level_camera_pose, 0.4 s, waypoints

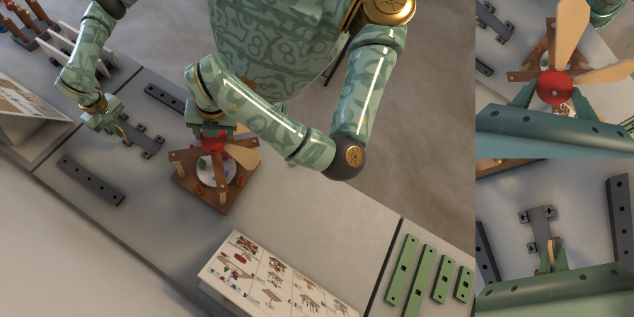R -343 746 407, 21 97 -14, -54 0 -84, 4. L -34 574 310, -1 100 1, 100 1 -5, 67. Base. Camera 832, 4 92 40, 100 -5 0
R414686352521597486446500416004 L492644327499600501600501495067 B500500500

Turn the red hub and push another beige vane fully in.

R422673351541589480436513424000 L492644327499600501600501495057
